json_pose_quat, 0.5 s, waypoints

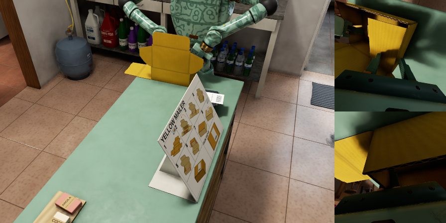R 537 -104 24, 44 2 -90, -5 100 0, 3. L 518 105 94, 28 -45 -85, -1 88 -47, 51. Base. Camera 1843 490 950, -71 -28 -65, -37 93 1
{"right": {"position": [0.537, -0.104, 0.024], "rotation": [0.224, -0.022, 0.974, 0.005], "gripper": 0.003}, "left": {"position": [0.518, 0.105, 0.094], "rotation": [0.135, -0.040, 0.960, -0.241], "gripper": 0.051}, "base": [0.000, 0.000, 0.000]}

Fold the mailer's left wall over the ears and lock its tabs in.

{"right": {"position": [0.536, -0.103, 0.021], "rotation": [0.224, -0.024, 0.974, 0.007], "gripper": 0.000}, "left": {"position": [0.523, 0.103, 0.078], "rotation": [0.184, -0.020, 0.980, -0.069], "gripper": 0.036}}
